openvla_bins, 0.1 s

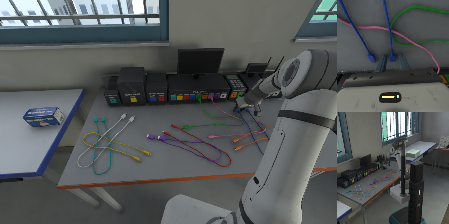R 403 -11 831, -5 41 91, -99 9 -9, 33. Base. Head 17 46. Camera 604, 0 -70 -72

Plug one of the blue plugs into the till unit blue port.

128 128 128 128 128 128 0 128 128 128 128 128
